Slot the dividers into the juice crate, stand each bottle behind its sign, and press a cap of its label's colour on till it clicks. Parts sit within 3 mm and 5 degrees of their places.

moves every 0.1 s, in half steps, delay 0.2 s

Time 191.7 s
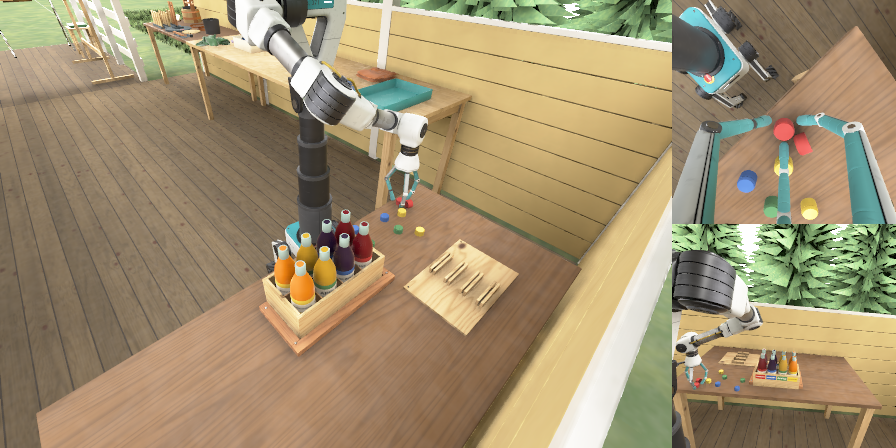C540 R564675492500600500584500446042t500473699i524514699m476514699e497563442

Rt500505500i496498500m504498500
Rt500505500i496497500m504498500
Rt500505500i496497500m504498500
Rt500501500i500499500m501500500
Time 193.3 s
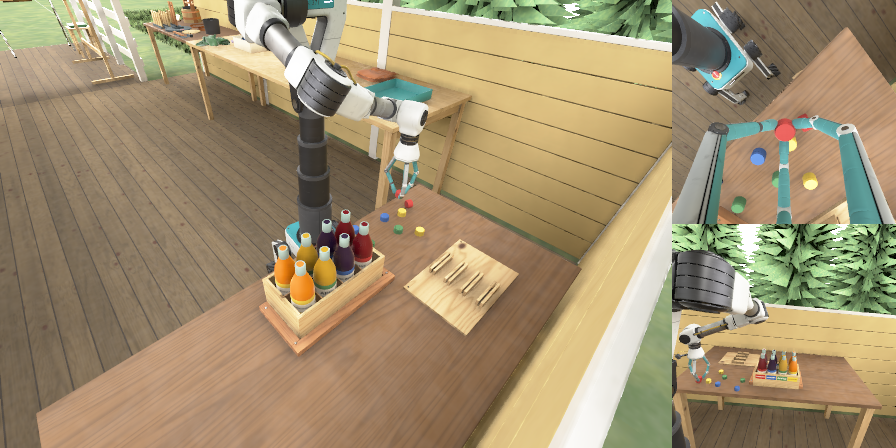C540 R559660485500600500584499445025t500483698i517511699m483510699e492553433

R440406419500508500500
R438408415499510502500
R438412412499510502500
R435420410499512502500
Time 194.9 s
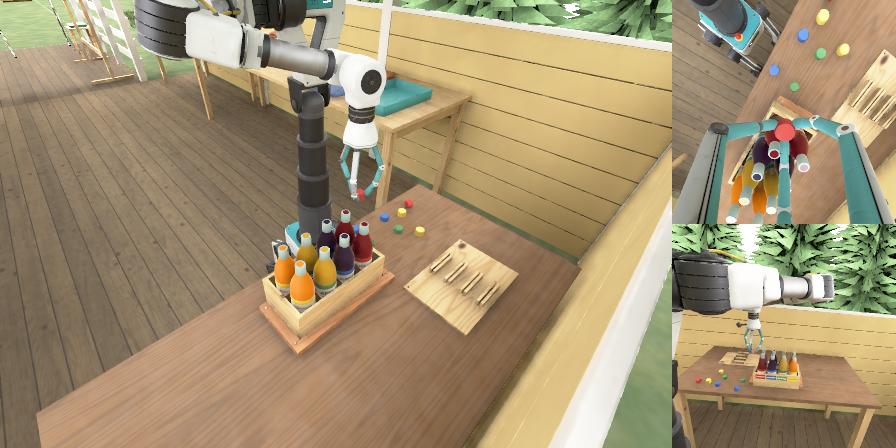C540 R514618419503600498568497426025t500483698i517510699m484510699e424521415

R475510467
R491520486
R498516499499500502500
hold
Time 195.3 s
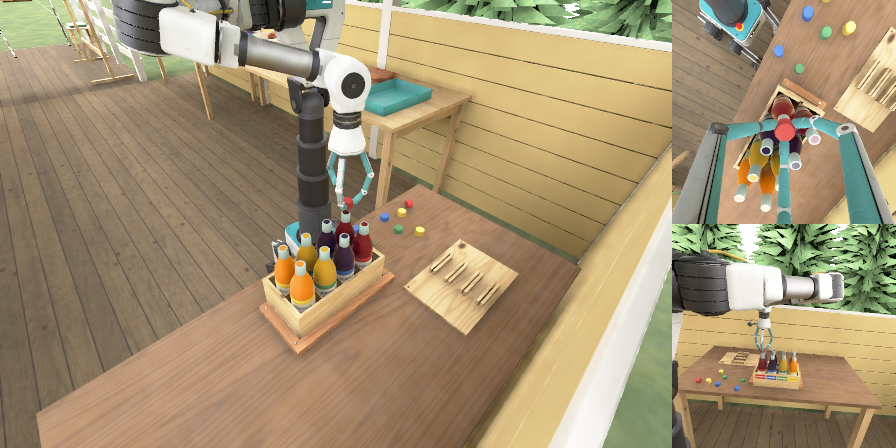C540 R508618411503600498567496426025t500483698i517510699m484510699e418521416

R500502503
hold
hold
R500502503
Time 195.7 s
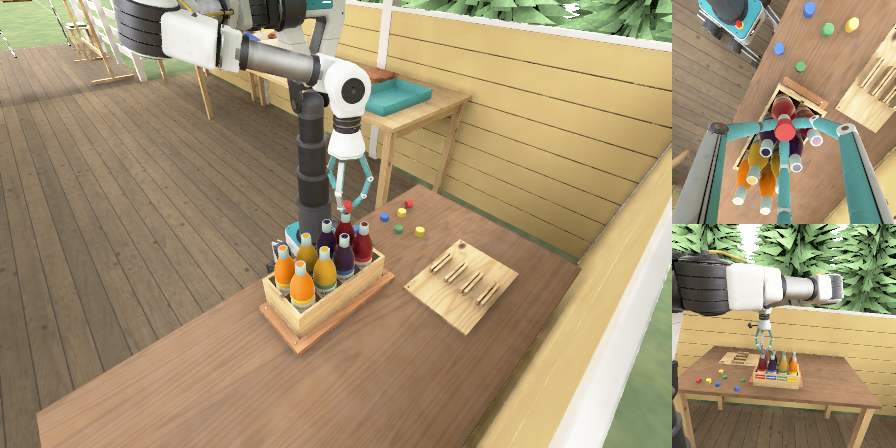C540 R508620411502600497567497426025t500483698i517510699m484510699e419522416

R502508501503500500500
R502512501
R502514501t500517494i474486489m525485489
R500514503
R500514503
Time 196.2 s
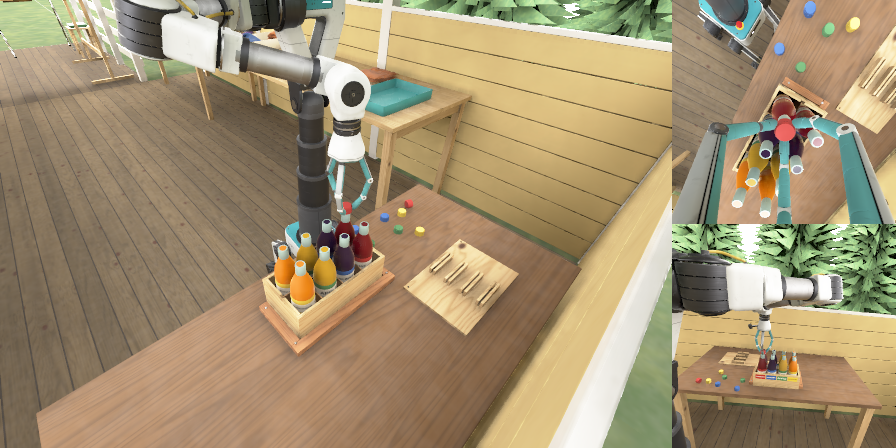C540 R508622411502600499567498426025t500483698i517510699m484510699e419523416

R500516503
R500516503
hold
hold
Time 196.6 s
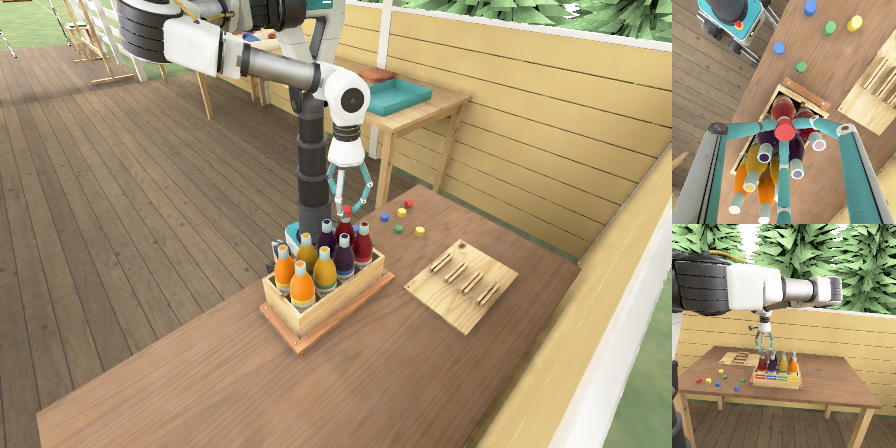C540 R508625411502600499567497426025t500482698i517510699m483510699e419524416

hold
Rt500513496i480489492m519489492
R500500503t500504499i493496498m507496498
Rt500499500i501500500m499500500
Rt500499500i501501500m499501500
Rt500498500i501501500m499501500
Rt500498500i501501500m499501500
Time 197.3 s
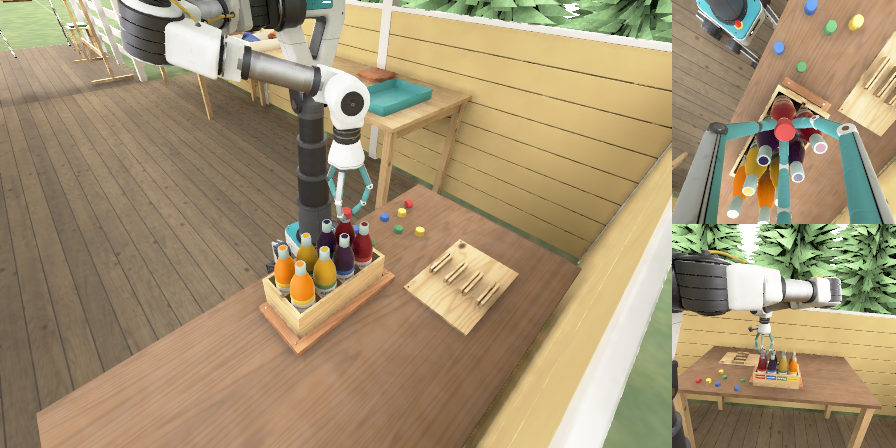C540 R508625411502600499567497426028t500481698i518511699m482510699e419525415

Rt500497500i503501500m497501500
Ri502501500m498501500
Rt500497500i502501500m498501500
hold
R500496503t500498501m499501500
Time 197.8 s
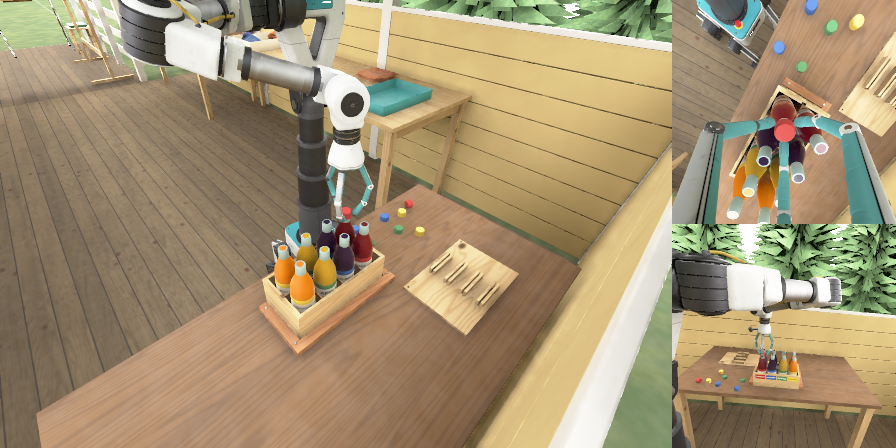C540 R508626411502600499567498426036t500476699i521513699m479512699e419525416

R500492503i501500500
R500484503
R503474502500500503500
R504468501502500504500
R506474502
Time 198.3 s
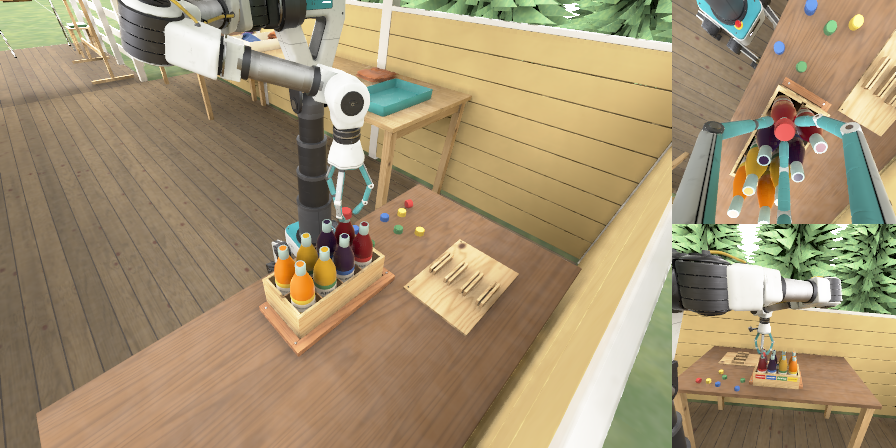C540 R508625411502600499567497426038t500475700i522513699m478513699e419524416

R503484502502500504500e508486499
R500492503t500499500
hold
hold
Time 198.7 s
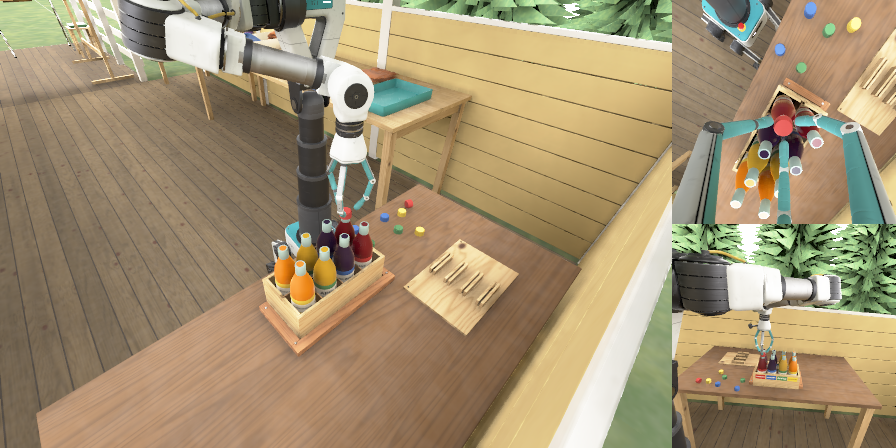C540 R508621411500600500567500426038t500475700i522513699m478513699e421522415

hold
Rt500506500i496497500m504497500
Rt500511500i491495500m509495500
Rt500512500i490494500m510494500
Rt500503499i497498499m503498499
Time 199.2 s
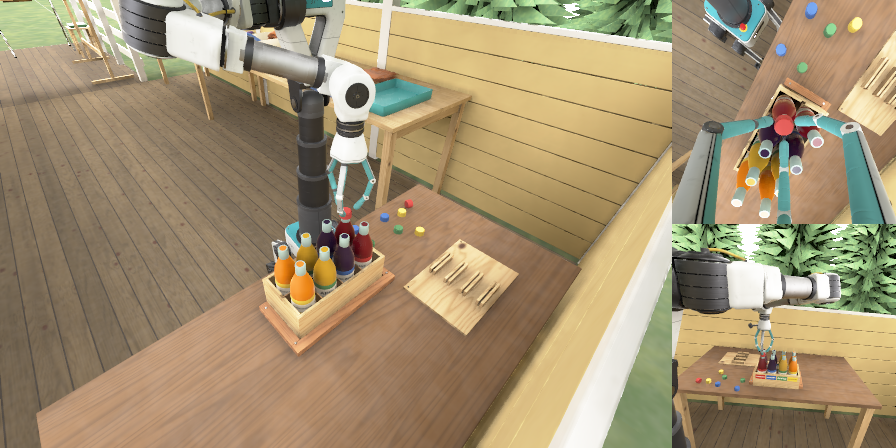C540 R508621410500600500567500426033t500477700i520511699m480512699e421521415

Rt500509497i489494496m511493496
Rt500501500i500501500m500500501
Rt500507498i492496498m508496498
Rt500497502i503502503m497502502
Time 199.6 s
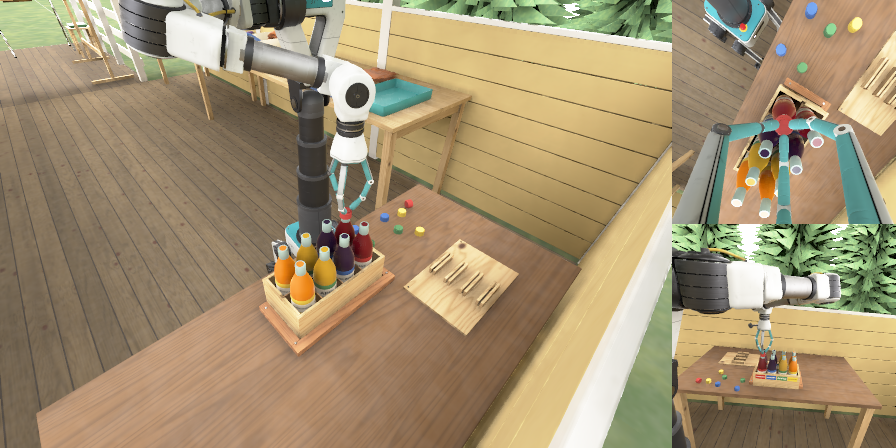C540 R508621410500600500567500426008t500489698i509505697m491505697e421521415

R500500503t500503499i496497499m505497498
R500508503t500509497i489493495m512493495
R500516503t500498501i502501501m497502501
R500522503
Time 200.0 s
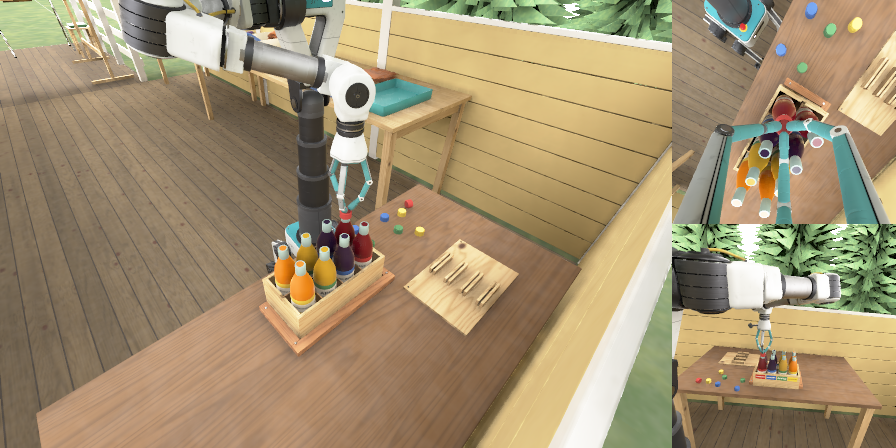C540 R508621410500600500567500426004t500491698i507504698m493504697e421522415

R499526504t500493503
R499534504t500493503i506504503m495503503
R498538503t500492503i507505503m494504503
R498538503t500491504i508506504m493505504
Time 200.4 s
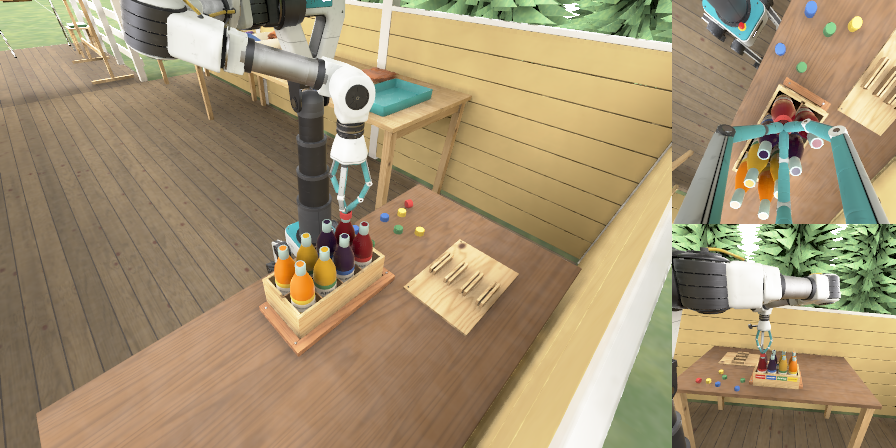C540 R509622410500600499567499426002t500492697i506503697m493504697e422522415

R498532503t500490504i509507504m492505504
R496520505t500489505i510507505m491506505
R496508505t500488505i511508505m490507505
R496498505t500487505i512509505m489507505
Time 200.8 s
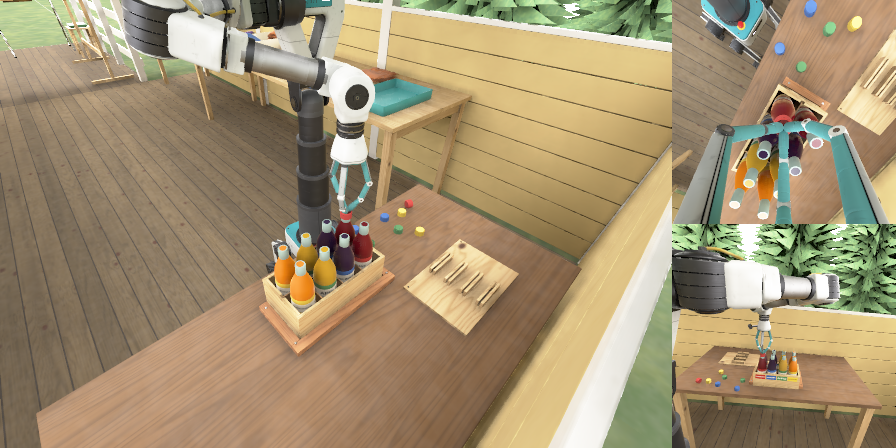C540 R509622410500600499567499426002t500492697i506503697m493503697e422522415

R496494505t500487505i512509505m489508505
Rt500489503
R498498506i497498499m500501500
Rt500496501i493495497m506496497
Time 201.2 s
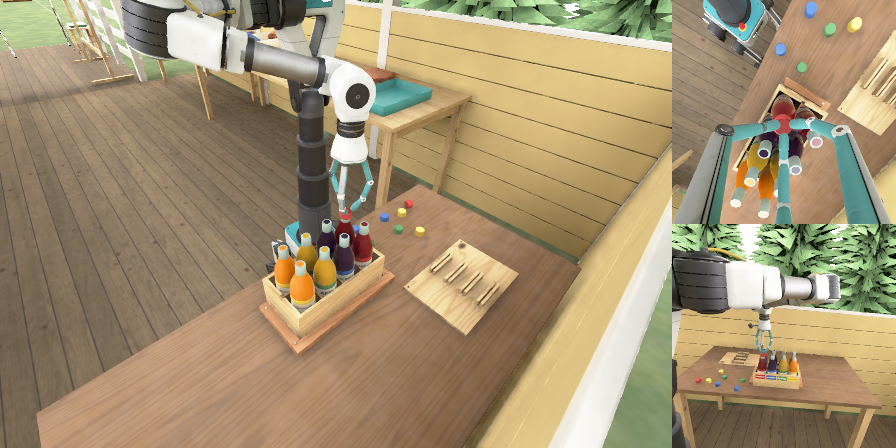C540 R509621410500600500567500426026t500483701i518512703m483510702e421522415

Rt500499500i493495497
Rt500501500m504497498
Rt500499499i501500499m499500499
R499496504t500492500i507504500m493504500
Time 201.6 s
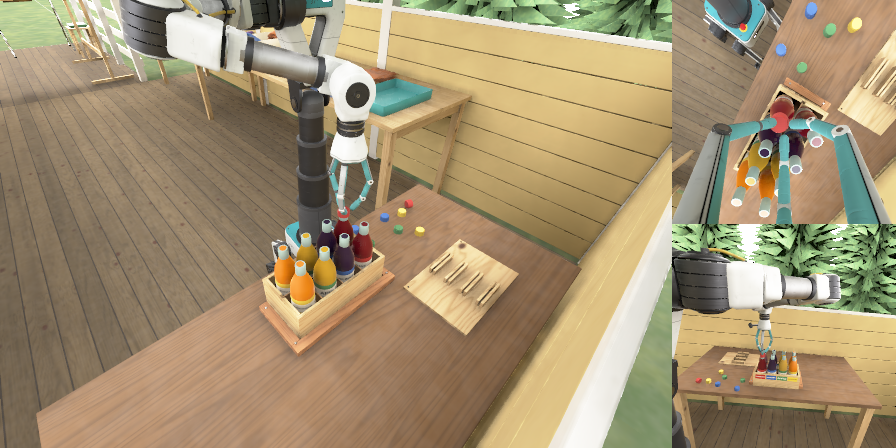C540 R509621410500600500567500426019t500480702i512507700m488507700e421522415

R499494504t500485499i512507500m489507500
R500492503t500493499m491505500
R500492503t500500499i505503500
Rt500504499
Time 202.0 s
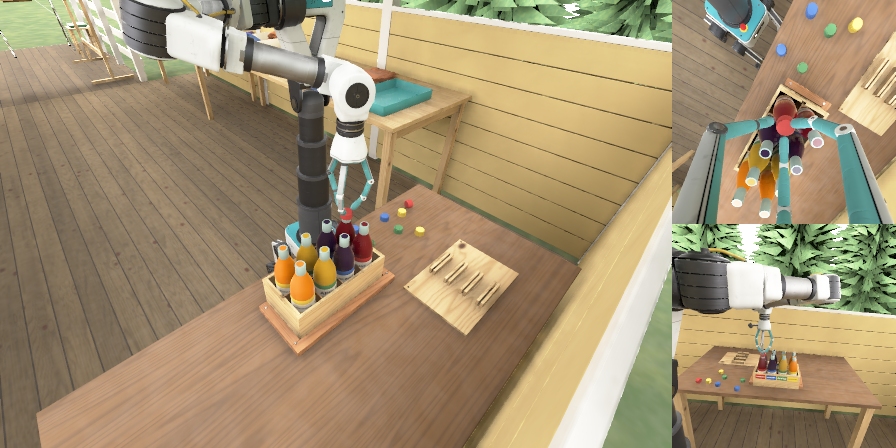C540 R508621411500600500567500426039t500470701i521512700m480512700e421522415

hold
hold
R502506504
R502514504
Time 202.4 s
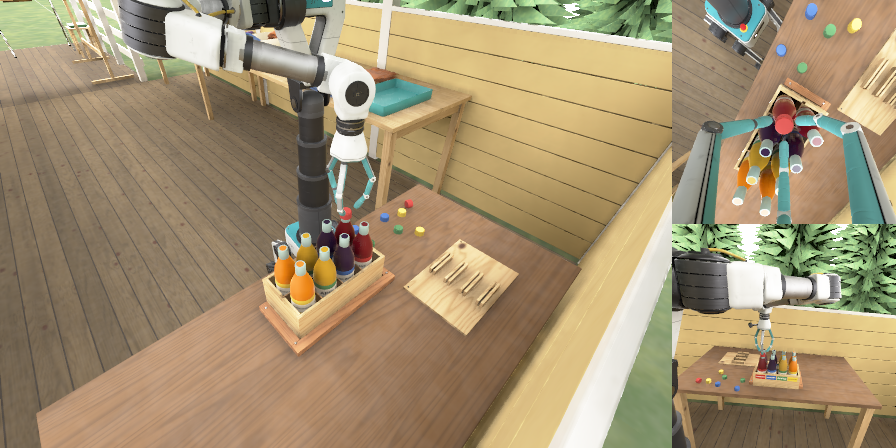C540 R508620411500600500567500426040t500473699i523514700m477513700e421522415

R502520504
R500522503
R499520504
R499514504
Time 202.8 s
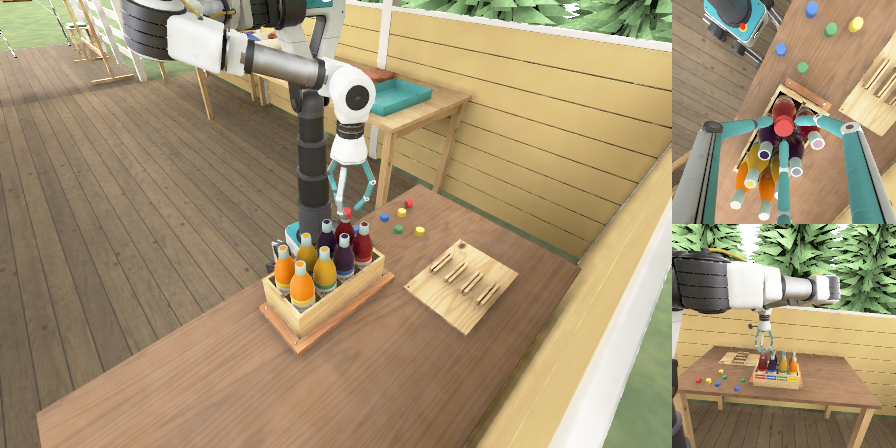C540 R509623411500600500567500426040t500473699i523514700m477513700e421523415

hold
hold
hold
hold
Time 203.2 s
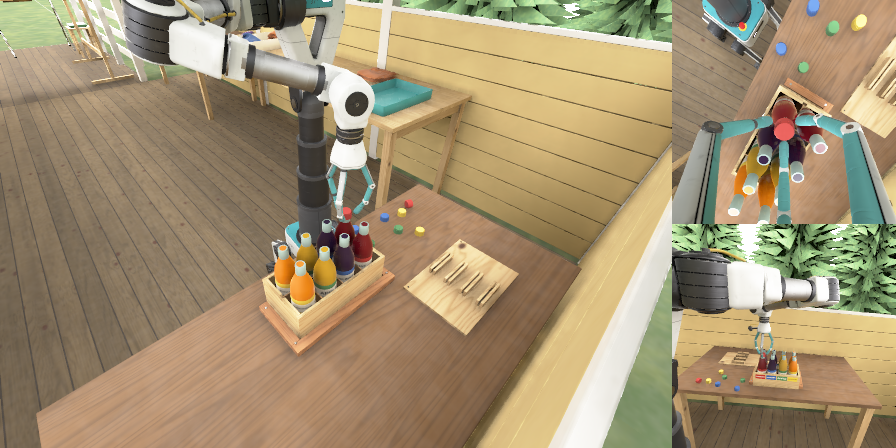C540 R508625411500600500567500426040t500473699i523514700m477513700e421524415

Rt500505500i496497500m504497500
hold
Rt500505500i495497500m504498500
Rt500505500i495498500m505498500
Rt500505500i495498500m505498500
Rt500501500i499499500m501500500
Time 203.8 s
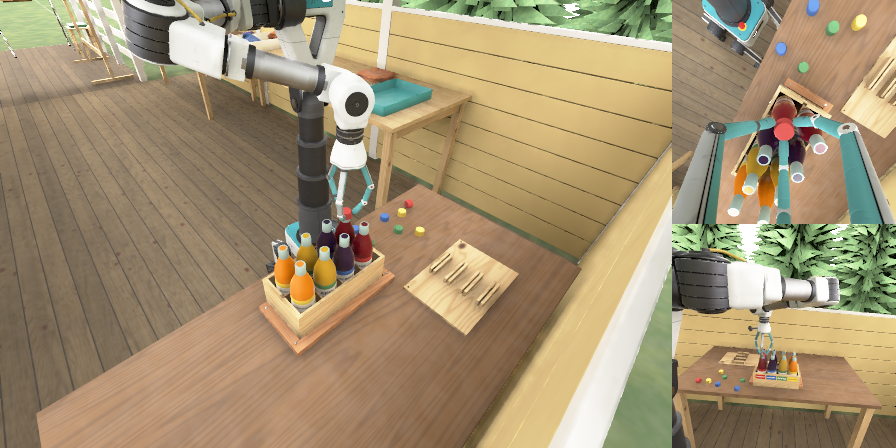C540 R508625411500600500567500426030t500479699i519511700m481511700e421524415

Rt500509497i488493495m512493495
Rt500518493i476486490m524486490
Rt500525490i468482485m532482485
Rt500523491
R502496504498500499500
R504492505497500498500i469481486
R504490505
